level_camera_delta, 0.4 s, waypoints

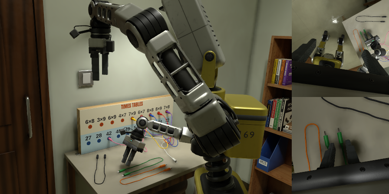R -78 622 1126, -36 89 -29, -64 0 77, 26. L -151 145 864, 0 100 0, 9 0 100, 110. Base. Camera 668, 1 25 97, 100 -3 0

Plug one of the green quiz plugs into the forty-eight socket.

R487533489500500500500 L500500500 B500500500
